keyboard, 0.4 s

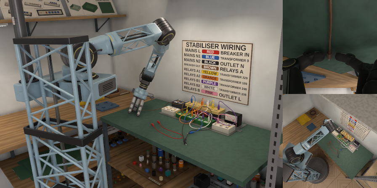R -86 657 1772, -41 91 -10, 0 -11 -99, 25, tips 0 -25 158, 30 125 157, 0 23 160, -30 122 159. Camera 1505, -1 29 96, 100 5 0

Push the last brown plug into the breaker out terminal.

> d1 x9 thumb 0 6 0 middle 0 -5 0 ring 0 -2 2
